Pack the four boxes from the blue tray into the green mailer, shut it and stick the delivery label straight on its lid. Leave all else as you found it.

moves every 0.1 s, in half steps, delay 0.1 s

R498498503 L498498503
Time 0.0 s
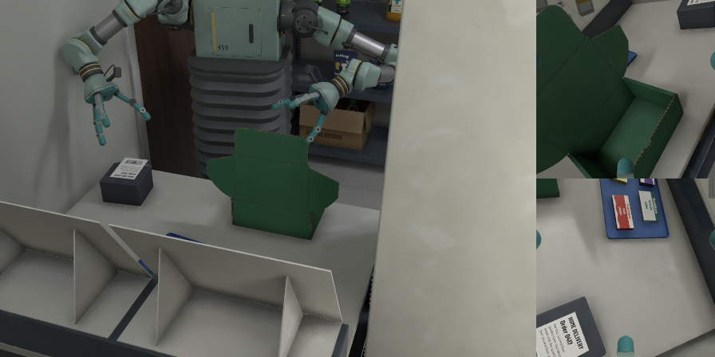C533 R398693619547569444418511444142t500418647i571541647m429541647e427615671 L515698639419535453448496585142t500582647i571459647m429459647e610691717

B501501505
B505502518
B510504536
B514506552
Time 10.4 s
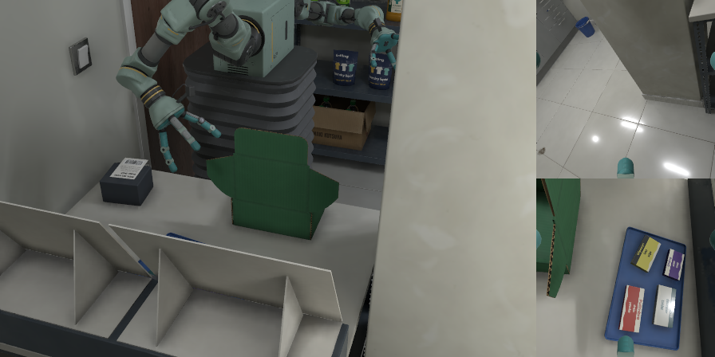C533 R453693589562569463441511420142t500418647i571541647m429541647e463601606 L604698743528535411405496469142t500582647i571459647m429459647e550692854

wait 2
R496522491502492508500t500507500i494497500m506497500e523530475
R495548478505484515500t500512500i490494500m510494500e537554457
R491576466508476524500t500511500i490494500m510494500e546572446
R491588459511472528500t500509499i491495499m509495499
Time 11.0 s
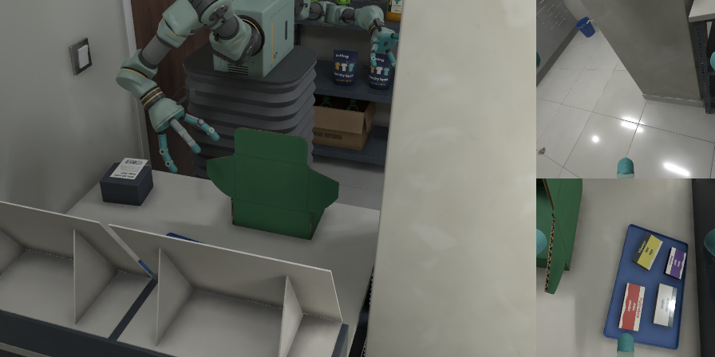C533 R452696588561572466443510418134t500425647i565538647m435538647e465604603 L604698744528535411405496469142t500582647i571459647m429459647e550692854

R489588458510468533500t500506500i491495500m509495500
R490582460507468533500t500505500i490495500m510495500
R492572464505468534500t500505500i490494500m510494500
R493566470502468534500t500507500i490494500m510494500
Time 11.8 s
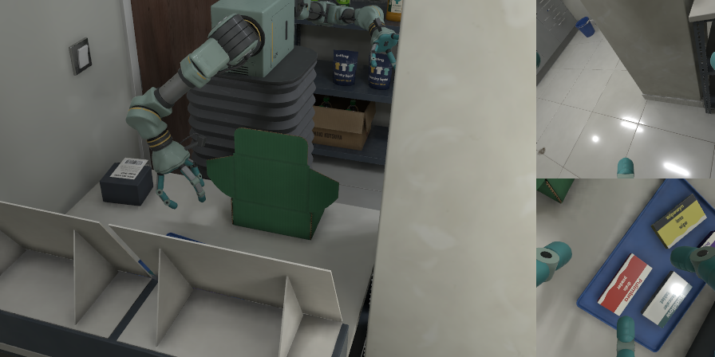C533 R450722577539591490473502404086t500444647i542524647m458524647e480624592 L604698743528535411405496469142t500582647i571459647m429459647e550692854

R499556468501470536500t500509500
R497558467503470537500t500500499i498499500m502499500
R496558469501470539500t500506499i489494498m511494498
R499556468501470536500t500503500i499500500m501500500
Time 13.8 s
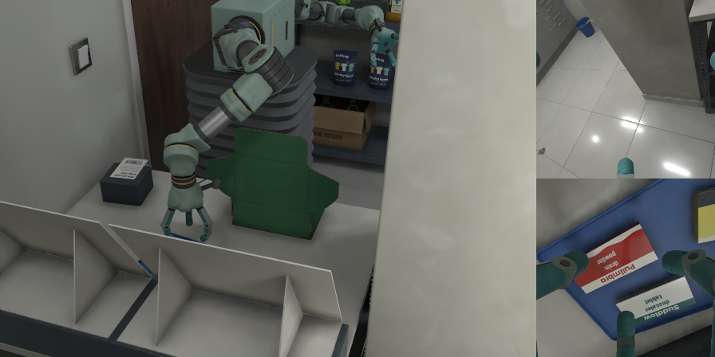C533 R448741566500600500508500400069t500457646i537521647m463521647e499641591 L604698743528535411405496469142t500582647i571459647m429459647e550691854

R499556502e489534491
R499576502e480544487
R499574502e481548488
R499560502e486542491
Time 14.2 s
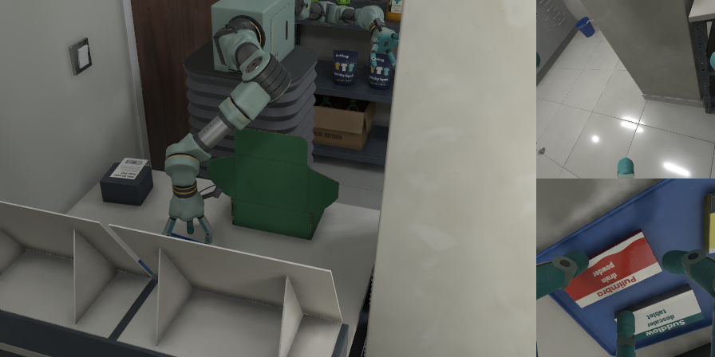C533 R448750566500600500508500400069t500457646i537521647m463522647e498646589 L604698743528535411405496469142t500582647i571459647m429459647e550691854

R499544502e492532495
R499526502
hold
hold
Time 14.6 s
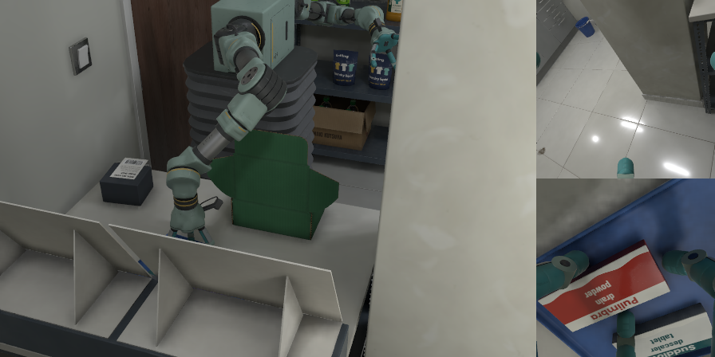C533 R448757566500600500508500400069t500457646i537521647m463522647e495651588 L604698743528535411405496469142t500582647i571459647m429459647e550692854

Rt500504500i496498500m504497500
Rt500512500i489494500m510494500
Rt500512500
Rt500503500i496497499m504497499
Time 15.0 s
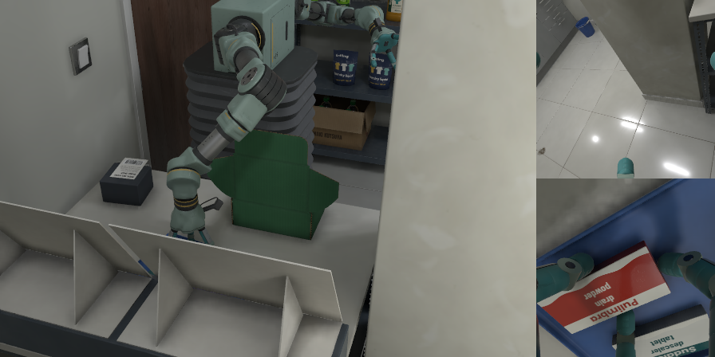C533 R448757566500600500508500400057t500464647i532519647m468518647e495651588 L604698743528535411405496469142t500582647i571459647m429459647e550692854

R499498502t500503498i493496497m507495497
Rt500507497i489493495m512493495
R499496502i490495496m511494496
R499488502i491495498
R499476502i492496498m509494497
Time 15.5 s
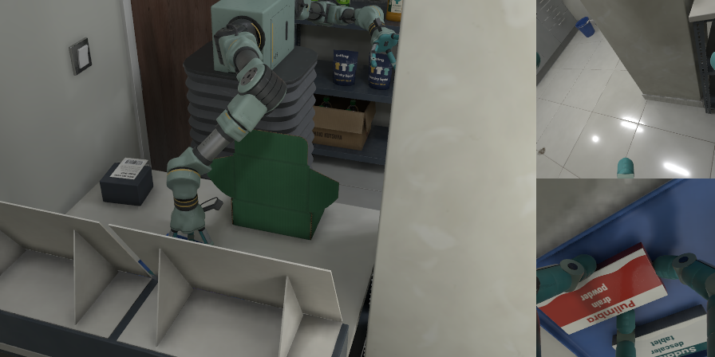C533 R448757566500600500508500400054t500464646i530517646m470518646e495651588 L604698743528535411405496469142t500582647i571459647m429459647e550692854

R499458502
R499442502m508493497
R499436502
R499440502
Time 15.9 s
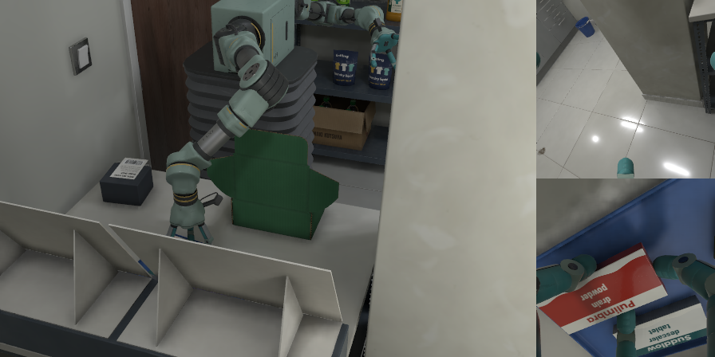C533 R448752566500600500508500400054t500464646i529517646m470518646e497648589 L604698743528535411405496469142t500582647i571459647m429459647e550692854

R499458502
hold
hold
hold
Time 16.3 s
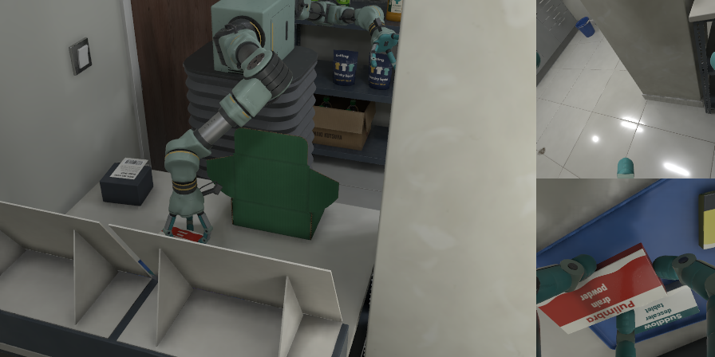C533 R448745566500600500508500400054t500464646i529517646m470517646e499644590 L604698743528535411405496469142t500582647i571459647m429459647e550692854

hold
R507466507498500499500
R519434512494500498500t500508498i493495498m508492497e528446520
R531398518489498498500e542416534
R538378522488498497500e551400547
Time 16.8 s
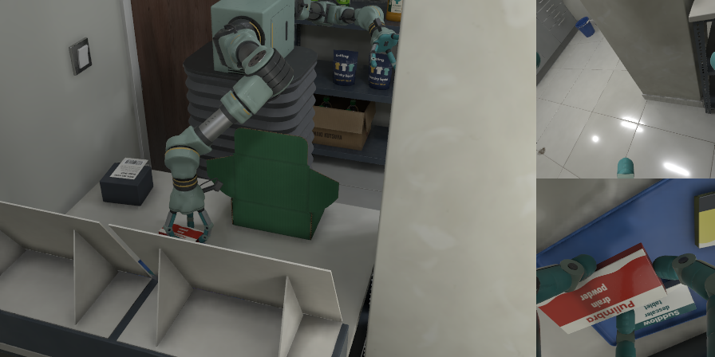C533 R449741566500600499508499400054t500464646i529517646m470517646e500641591 L604698743528535411405496469142t500582647i571459647m429459647e550692854

R542366524487496499500e553396558
R543362525487498499500
R542362524485498498500
R542362524486498496500
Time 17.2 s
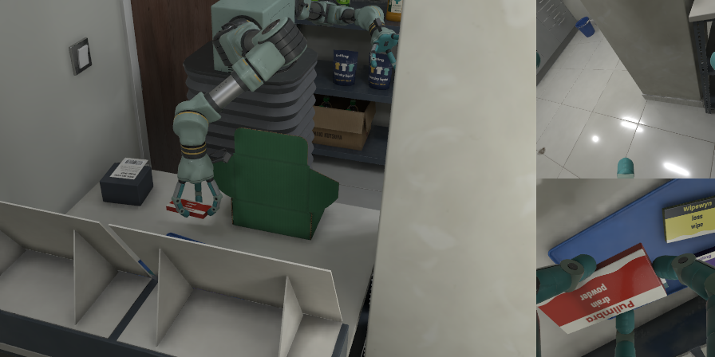C533 R456722569501600492510492401054t500464646i529517646m470517646e508625599 L604698743528535411405496469142t500582647i571459647m429459647e550692854

R542364527486496496500e544406584
R546364529486496496500e543408593
R549368536485496498500e543412603
R551372542485498498500
